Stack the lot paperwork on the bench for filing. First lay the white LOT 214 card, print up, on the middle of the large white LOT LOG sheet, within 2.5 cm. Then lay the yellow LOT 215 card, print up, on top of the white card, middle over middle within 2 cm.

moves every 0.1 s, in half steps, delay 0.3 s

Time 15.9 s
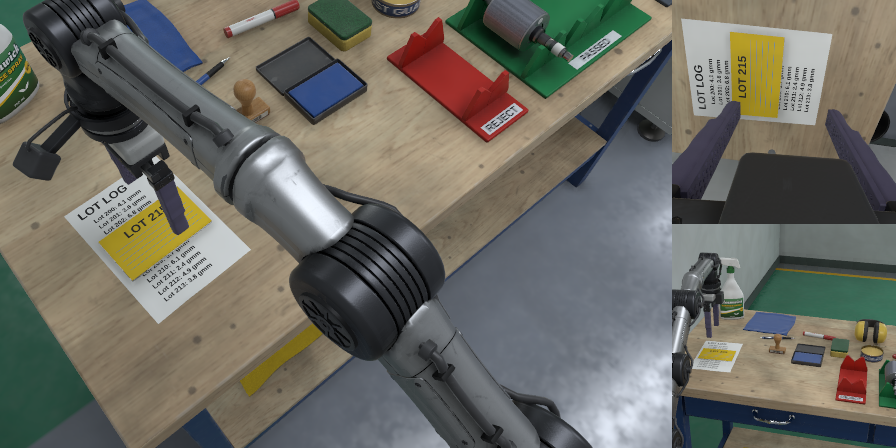C560 R451643338500600500570500429080e505587289

done
